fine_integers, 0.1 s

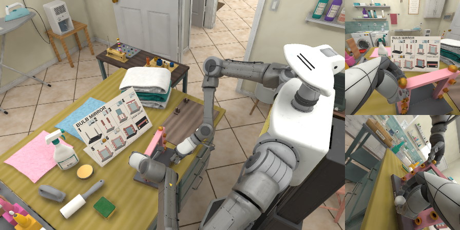R 467 82 72, 32 13 -94, 37 90 25, 23, tips 15 30 134, 27 67 135, 7 70 135, -11 47 60. L 566 229 212, 8 -54 -83, -99 -14 -1, 24, tips 15 -30 134, 25 -70 135, 5 -70 135, -11 -47 60. Base. Camera 157 669 1120, 35 -60 -72, -87 -50 -1
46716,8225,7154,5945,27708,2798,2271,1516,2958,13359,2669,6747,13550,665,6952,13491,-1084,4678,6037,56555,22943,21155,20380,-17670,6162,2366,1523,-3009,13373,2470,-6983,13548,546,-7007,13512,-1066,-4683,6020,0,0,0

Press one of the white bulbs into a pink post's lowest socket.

46678,10907,6964,4375,26745,2353,785,1616,6156,12160,2305,5048,12900,579,5403,12795,-1082,4675,6045,56498,23009,21151,20416,-17629,6128,866,1673,-7009,11574,2197,-4588,12638,534,-4830,12498,-1064,-4622,6054,2,-4,1
